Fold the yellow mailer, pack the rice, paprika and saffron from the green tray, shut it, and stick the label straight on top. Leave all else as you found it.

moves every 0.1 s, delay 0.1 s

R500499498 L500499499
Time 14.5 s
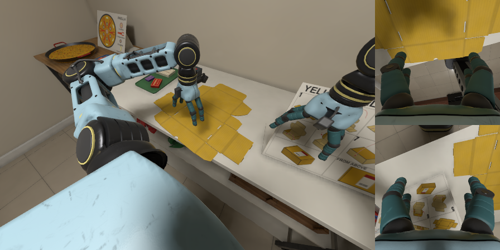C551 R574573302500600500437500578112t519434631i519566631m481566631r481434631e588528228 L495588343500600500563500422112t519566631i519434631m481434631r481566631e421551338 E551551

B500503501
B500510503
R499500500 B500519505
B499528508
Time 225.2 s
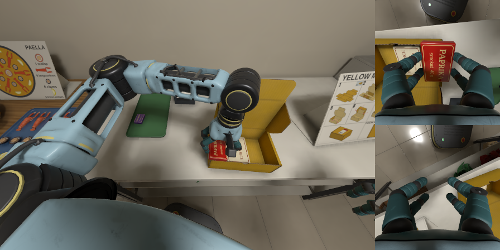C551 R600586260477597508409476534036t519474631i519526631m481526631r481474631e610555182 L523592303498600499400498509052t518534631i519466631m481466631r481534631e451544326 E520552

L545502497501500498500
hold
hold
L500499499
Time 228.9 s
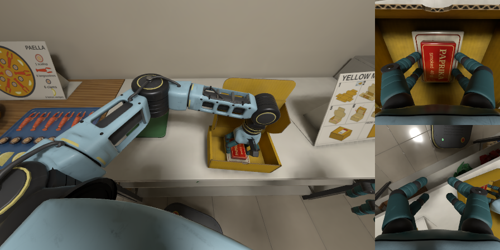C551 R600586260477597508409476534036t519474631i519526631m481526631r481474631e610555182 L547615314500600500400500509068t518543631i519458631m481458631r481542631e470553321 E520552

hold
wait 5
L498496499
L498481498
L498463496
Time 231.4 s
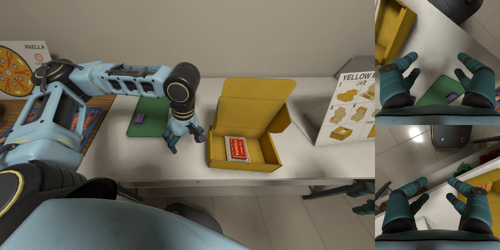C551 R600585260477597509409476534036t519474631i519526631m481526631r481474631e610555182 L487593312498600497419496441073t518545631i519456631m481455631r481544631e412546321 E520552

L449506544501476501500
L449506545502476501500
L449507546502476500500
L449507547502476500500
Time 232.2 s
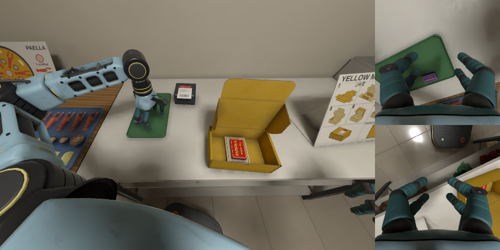C551 R600586260477597509409476534036t519474631i519526631m481526631r481474631e610555182 L454598344500600498463498407073t518545631i519456631m481455631r481544631e389550305 E520552

L450507546502476500500
L452506544502477500500
L465504531502484500500
L481502516
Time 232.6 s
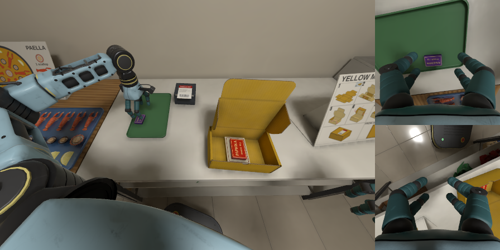C551 R600586260477597509409476534036t519474631i519526631m481526631r481474631e610555182 L440600357501600499485499401073t518545631i519456631m481455631r481544631e388550302 E520552

L493501505501497501500
hold
hold
hold
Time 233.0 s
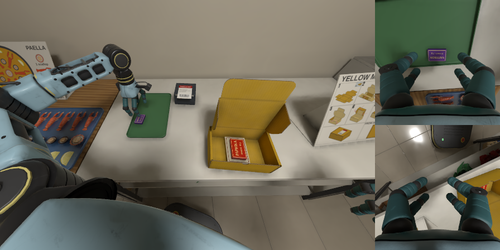C551 R600586260477597508409476534036t519474631i519526631m481526631r481474631e610555182 L437600360500600499490499400073t518545631i519456631m481455631r481544631e387550302 E520552

hold
hold
R500500498
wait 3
L501512499
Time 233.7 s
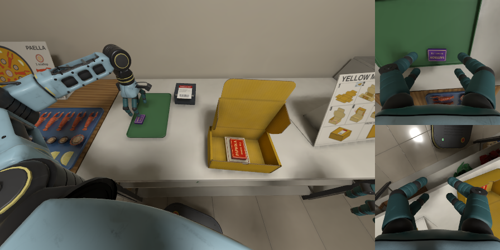C551 R600586260477597508409476534036t519474631i519526631m481526631r481474631e610555182 L437600360500600500490500400073t518545631i519456631m481455631r481544631e387550302 E520552

L502524500
L502532500
L501532500
L500530499
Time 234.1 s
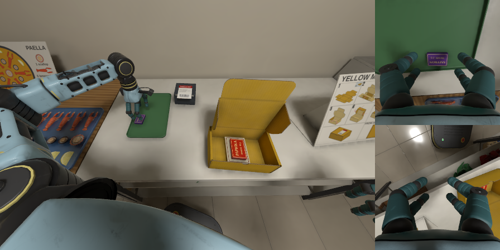C551 R600586260477597508409476534036t519474631i519526631m481526631r481474631e610555182 L438608360500600499490499401073t518545631i519456631m481455631r481544631e388552302 E520552

L500526499
L500520499
L500515499
L500512499
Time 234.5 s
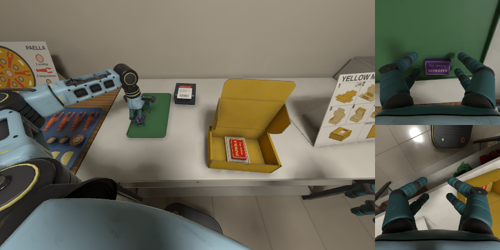C551 R600586260477597508409476534036t519474631i519526631m481526631r481474631e610555182 L438617360500600499490499401073t518545631i519456631m481455631r481544631e388554303 E520552

L500510499
L499507499
hold
hold
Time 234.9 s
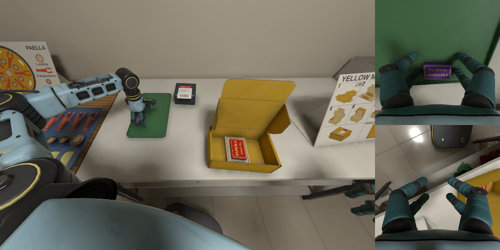C551 R600586260477597508409476534036t519474631i519526631m481526631r481474631e610555182 L438620360500600499490499400073t518545631i519456631m481455631r481544631e388554303 E520552

Lt500493500i500507500m500506500r500494500
Lt500487500i500513500m500512500r500488500
Lt500487500m500512500r500488500
Lt500493500i500511500m500511500r500489500
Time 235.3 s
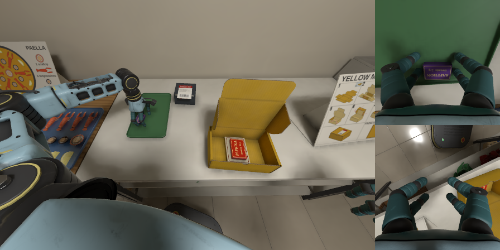C551 R600586260477597508409476534036t519474631i519526631m481526631r481474631e610555182 L438620360500600500490499401057t518537631i519463631m481462631r481538631e388554303 E520552

Li500505500m500506500r500494500
Lt500493499i500513498m500515498r500484498
Lt500487497i500520494m500525494r500474494
Lt500486497i500521494m500528493r500472493
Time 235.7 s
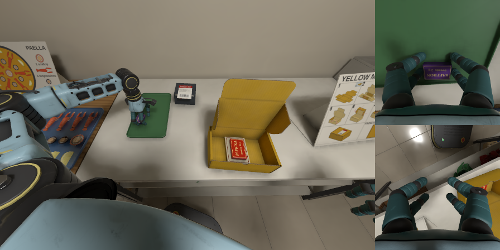C551 R600586260477597508409476534036t519474631i519526631m481526631r481474631e610555182 L438620360500600500490500400033t518526630i519477629m481464631r481535631e388554303 E520552

Lt500492498i500513496m500526494r500474494
Lt500508503i500486504m500508500r500493500
Lm500509500r500492500
Lm500510499r500491499
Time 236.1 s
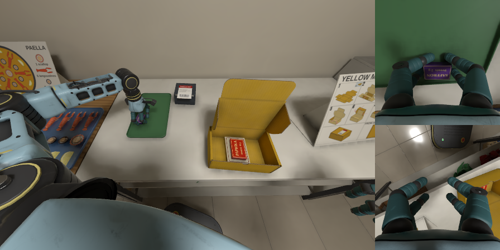C551 R600586260477597508409476534036t519474631i519526631m481526631r481474631e610555182 L438620360500600500490500400031t518526631i519479630m481464632r481536632e388554303 E520552

Lm500512499r500489499
Lm500513499r500487499
Li500499500m500515498r500486498
Lm500516498r500485498
Lm500517498r500484498
Lm500518497r500483497
Lm500519497r500481497
L500500499m500521496r500480496
Lm500522496r500479496
Lm500523496r500478496
Lm500524495r500477496
Lm500525494r500476495
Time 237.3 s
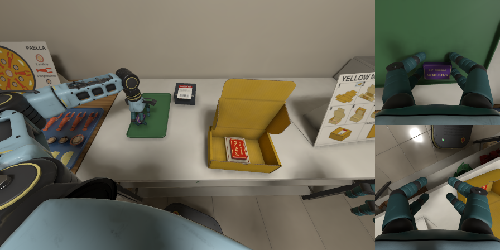C551 R600586260477597508409476534036t519474631i519526631m481526631r481474631e610555182 L438620360500600500490500401042t518529632i519471631m481465632r481535632e388554303 E520552

Lm500526494r500475495
Lm500527493r500474494
Lm500528493r500473494
L500494499m500529492r500472493
L500483499m500530492r500471493
L500466500m500531491r500469492
L499449500m500532491
Re501500500 L500440498500501500500m500533490r500467491e499486500
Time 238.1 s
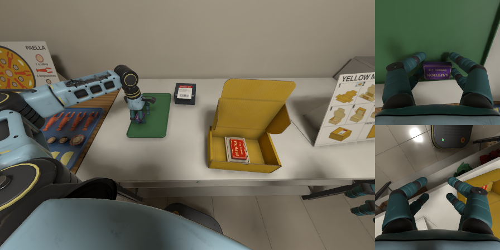C551 R600586260477597508409476534036t519474631i519526631m481526631r481474631e610555182 L438615360500600500490500401042t518529632i519471631m481465632r481535632e388554303 E520552

L503438495500502500500m500534490
L510450487500507500500m500535489r500465490
L519470475500514500500r500465489
L527488466499521500500m500536488r500464489
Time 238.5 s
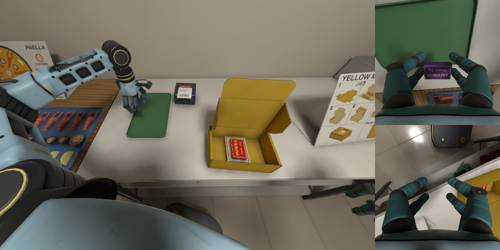C551 R600586260477597508409476534036t519474631i519526631m481526631r481474631e610555182 L439595359500600500487500401042t518529632i519471631m481465632r481535632e388549302 E520552

L532497461499524500500m500537487r500463488
L533500459499525500500m500538487r500462487
L534500458499525500500m500539486r500461486
L533500458499525500500m500540486r500460486
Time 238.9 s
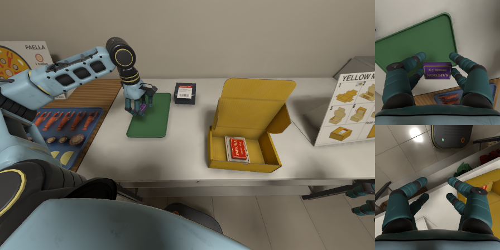C551 R600586260477597508409476534036t519474631i519526631m481526631r481474631e610555182 L450592345500600501459501409042t518529632i519471631m481465632r481535632e388548303 E520552

L533500458499525500500m500540485r500459485
L533501459498525500500m500541485r500458485e511497512
L533501459496525500500m500542484r500457484e516494516
L532501461494524501500e521494520
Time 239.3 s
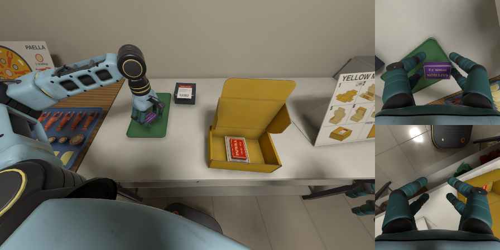C551 R600586260477597508409476534036t519474631i519526631m481526631r481474631e610555182 L461592332499600500435500424042t518529632i519471631m481465632r481535632e391547307 E520552

L532500461492524502500m500543483r500456483e527497524
L532500462491523503500e530499526
L532500462491523504500m500544483e535497527
L532501461492523504500e540499527
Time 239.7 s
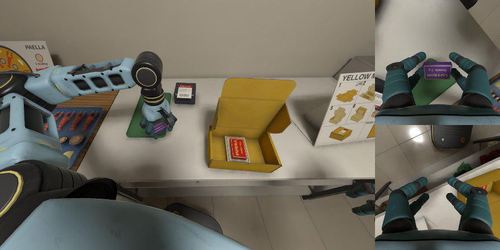C551 R600586260477597508409476534036t519474631i519526631m481526631r481474631e610555182 L471592320496600493419493442042t518529632i519471631m481466632r481535632e398546313 E520552

Re501501501 L532501460493524503500e542497525
L538500465496524501500
L547499474500524498500
L556498482503523494500
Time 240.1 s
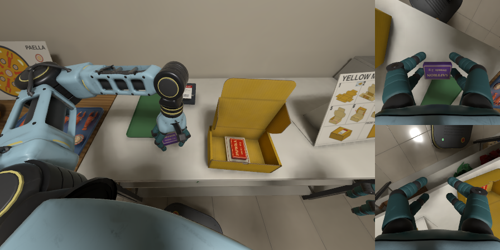C551 R600586260477597508409476534036t519474631i519526631m481526631r481474631e610555182 L482593308489599488407486467042t518529632i519471631m481466632r481535632e412545321 E520552

L561499486505523492500
L563499488505522491500
L563498488506522490500
L565499490505518491500e558495500
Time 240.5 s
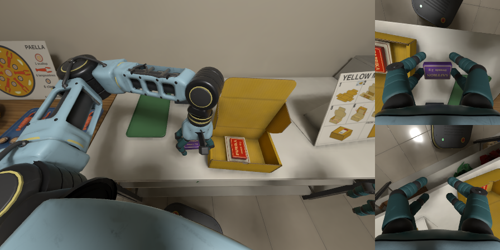C551 R600586260477597508409476534036t519474631i519526631m481526631r481474631e610555182 L502592303493600495401492493042t518529632i519471631m481466632r481535632e433544327 E520552

L567500493
L569501495
L570502497
L557502497
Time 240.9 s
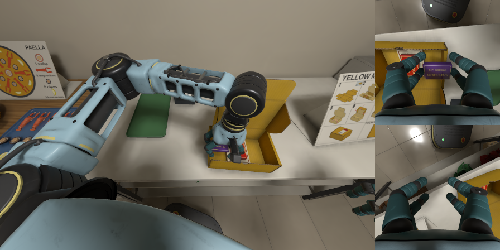C551 R600586260477597508409476534036t519474631i519526631m481526631r481474631e610555182 L525592300499600499400499509042t518529632i519471631m481466632r481535632e454543326 E520552

L534501498
L514500499
hold
hold
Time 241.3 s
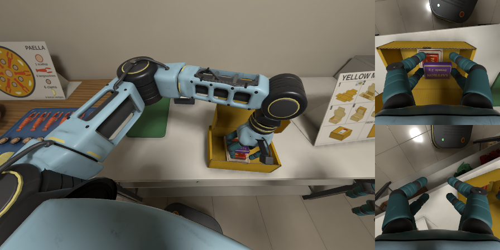C551 R600586260477597508409476534036t519474631i519526631m481526631r481474631e609555182 L539593300499600500400499509042t518529632i519471631m481466632r481535632e466543322 E520552

hold
L508500513
L515501527
R499499500 L518505533
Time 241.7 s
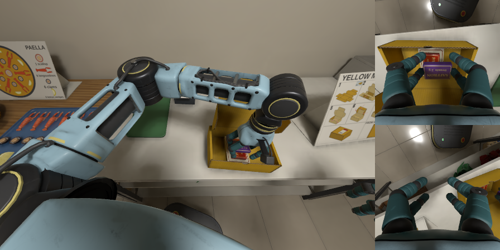C551 R600586260477597509409476534036t519474631i519526631m481526631r481474631e610555182 L540593301500600500400500509042t518529632i519471631m481466632r481535632e467543322 E520552

L515510529
L509520518
L503528509e504509499
L500534502
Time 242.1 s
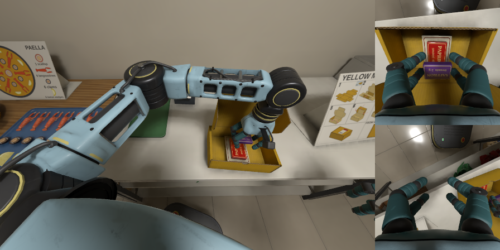C551 R600586260477597508409476534036t519474631i519526631m481526631r481474631e609555182 L546596310500600499400500509042t518529632i519471631m481466632r481535632e470546320 E520552

L499534501
L499529500
L498522499
L498513499
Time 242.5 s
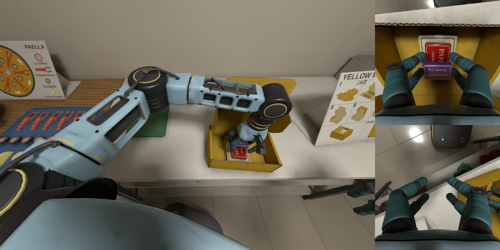C551 R600585260477597508409476534036t519474631i519526631m481526631r481474631e610555182 L546607311500600500400500509042t518529632i519471631m481466632r481535632e470550321 E520552

hold
hold
hold
hold
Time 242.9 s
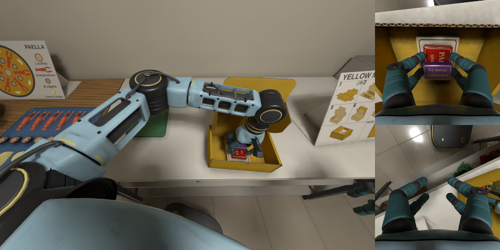C551 R600585260477597509409476534036t519474631i519526631m481526631r481474631e610555182 L546610311500600500400500509042t518529632i519471631m481466632r481535632e470551321 E520552

hold
hold
hold
R498499500
hold
hold
hold
L499500500500500500500
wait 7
Lt500503499i500497500m500541484r500458484
Lt500514500i500485500m500531491r500468491
Lt500514500m500529492r500470492
Lm500528492r500472492
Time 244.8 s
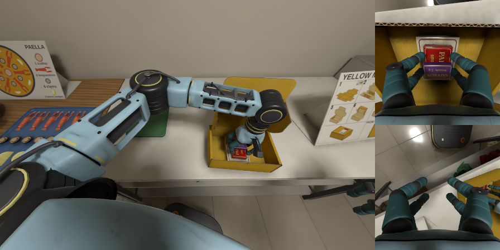C551 R600585260477597509409476534036t519474631i519526631m481526631r481474631e610555183 L546610311500600500400500509049t518533631i519468631m481465632r481535632e470551321 E520552

Lm500526493r500473493
Lm500525494r500475494
Lm500523494r500476494
Lm500522495r500478495
Lm500520495r500479495
Lm500519496r500481496
Lm500517496r500483496
Lm500515497r500484497
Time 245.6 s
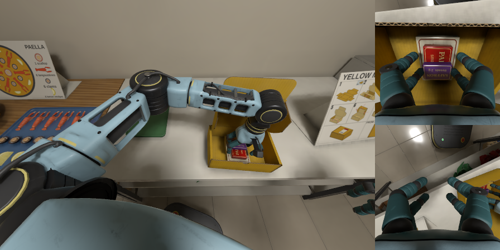C551 R600585260477597508409476534036t519474631i519526631m481526631r481474631e610555182 L546610311500600500400500509071t518543631i519456631m481464631r481536631e470551321 E520552

Lm500514497r500486497
L499499499m500512498r500488498
Lm500511498r500489498
Lm500509499r500491499
Lm500508499r500492499
Lm500506499r500494499
Lm500505500r500495500
Lm500503500r500497500
Lm500502500r500498500
Lm500501500r500499500
Lm500499500r500501500
Lm500498500r500502500
Lm500497500r500503500
Lm500496500r500505500
Lm500495500r500505500
Lr500505500
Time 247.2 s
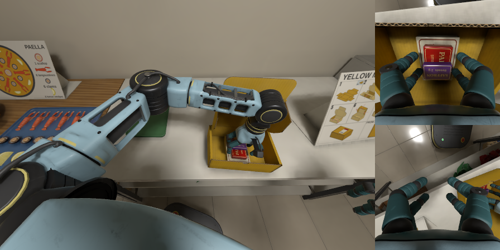C551 R600585260477597508409476534036t519474631i519526631m481526631r481474631e610555182 L546610311500600500400500509071t518543631i519456631m481461631r481539631e470551321 E520552

Lm500497500
hold
hold
L499491499
L498477498
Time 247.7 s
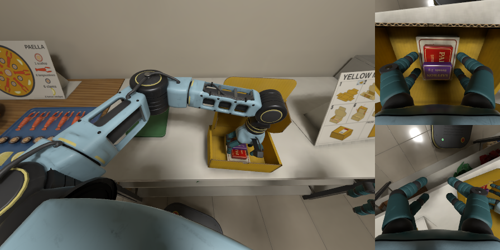C551 R600585260477597508409476534036t519474631i519526631m481526631r481474631e610555182 L546610311500600500400500509071t518543631i519456631m481457631r481544631e470551321 E520552

L497466494
L495462488
L490464479
L485469469
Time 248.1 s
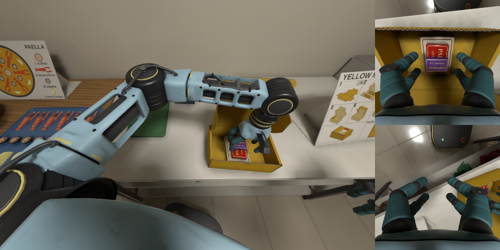C551 R600585260477597508409476534036t519474631i519526631m481526631r481474631e610555182 L546599309500600500400500509071t518544631i519456631m481457631r481544631e470547321 E520552

L485478471
L489488481
hold
hold
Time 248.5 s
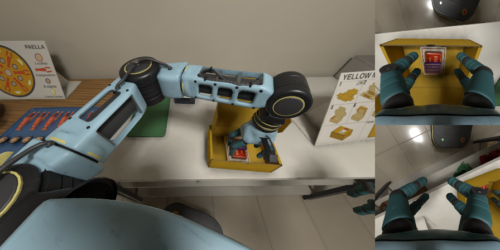C551 R600585260477597509409476534036t519474631i519526631m481526631r481474631e610555183 L542592301500600501400500509071t518544631i519456631m481456631r481544631e468543321 E520552

L499500499
hold
L499499499e501495499
R499494499e500495500 L499494499e500491499
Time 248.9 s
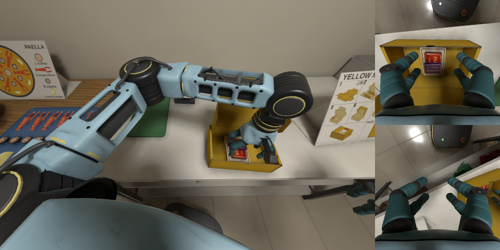C551 R600585260477597508409476534036t519474631i519526631m481526631r481474631e610555182 L541592300500600500400500509071t518543631i519456631m481456631r481544631e468543321 E520552

R499486499e500488501 L499486499e500485500
R499477499e501479501 L499477500e500479500
R498469500e501474502 L498470500e501474500
R498469500e501472502 L498469500e501472500
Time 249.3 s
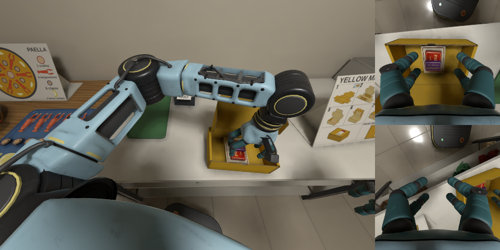C551 R600584260477597509409476534036t519474631i519526631m481526631r481474631e610556183 L541591300500600500400500509071t518544631i519456631m481456631r481544631e468543321 E520552

R499469500e501472501 L499469499e501472500
R499471499e500471500 L499471499e501472500
R499471499e500471500 L499471499e501472500
R499474499e499471499 L499475499e500473500
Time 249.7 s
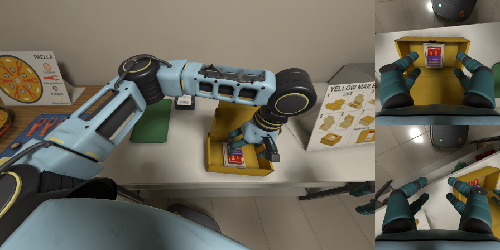C551 R600584260477597508409476534036t519474631i519526631m481526631r481474631e610556183 L542590300500600500400500509071t518544631i519456631m481456631r481544631e468543321 E520552

R498481499e499476499 L498482499e500478500
hold
L499496500
L499498500
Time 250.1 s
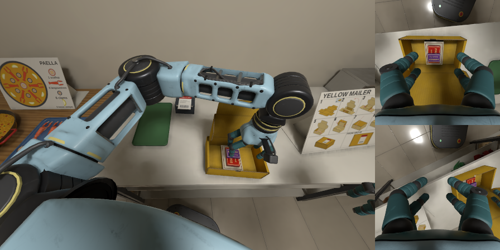C551 R600585260477597508409476534036t519474631i519526631m481526631r481474631e610555182 L541592300500600500400500509071t518544631i519456631m481456631r481544631e468542321 E520552

hold
hold
hold
B498496501
R499499500 B495488503
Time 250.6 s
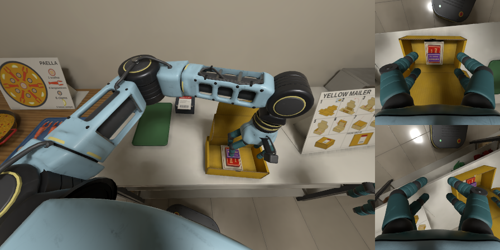C551 R600585260477597508409476534036t519474631i519526631m481526631r481474631e610555182 L541592300500600500400500509071t518544631i519456631m481456631r481544631e468542321 E520552

B491478505
B487468506
B483460508
B480453510
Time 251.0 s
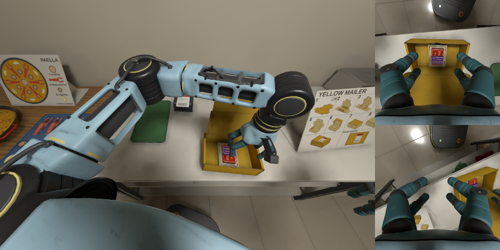C552 R600585259478597508409476534036t519474631i519526631m481526631r481474631e611555181 L542592300500600500400500509071t518544631i519456631m481456631r481544631e469542320 E520552

B479448511
B478445512
B477444512
B477445512
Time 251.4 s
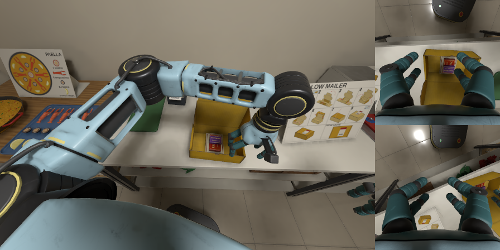C551 R600585260477597509409476534036t519474631i519526631m481526631r481474631e610555182 L542592300500600500400500509071t518543631i519456631m481456631r481544631e468542321 E520552

B478447511
B480452510
B482458509
B486466508
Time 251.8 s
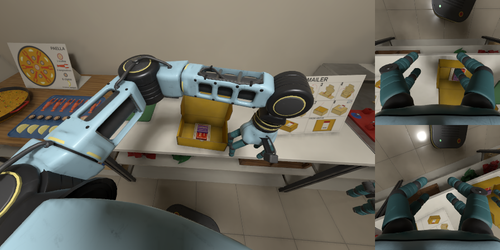C551 R599585260477597509409476534036t519474631i519526631m481526631r481474631e611554182 L541592301500600500400500509071t518543631i519456631m481456631r481544631e468542320 E520552

B490474506
B493484503
hold
hold
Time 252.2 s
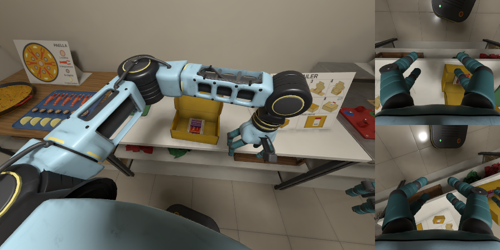C551 R599585261477597509409476534036t519474631i519526631m481526631r481474631e609554184 L541592301500600500400500509071t518543631i519456631m481456631r481544631e466542322 E520552

hold
hold
hold
hold
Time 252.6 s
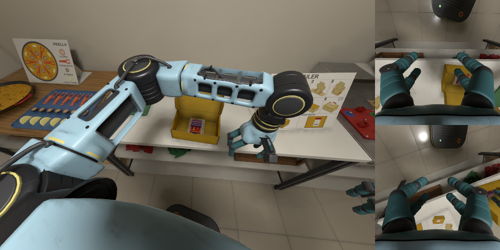C552 R600585260477597508409476534036t519474631i519526631m481526631r481474631e610554182 L542592300500600500400500509071t518544631i519456631m481456631r481544631e468542321 E520552

hold
hold
hold
hold
